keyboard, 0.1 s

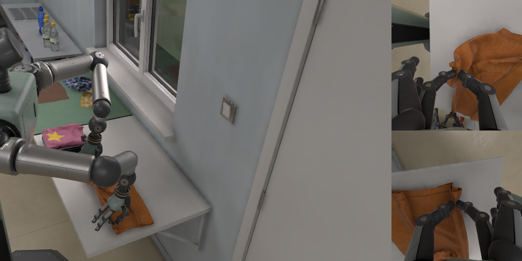R -191 1239 1116, -18 98 -10, -86 -21 -47, 0, tips 0 -13 145, 23 78 145, 0 5 147, -23 78 145. L -351 1171 1353, -17 98 -14, 78 22 59, 0, tips 0 10 145, 23 -78 145, 0 -8 147, -23 -78 145. Base. Camera 2049, 7 55 83, 99 -12 0

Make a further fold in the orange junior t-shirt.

R> d2 w1 k1 j1 x1 L> d8 r1 w4 k1 e3 j1
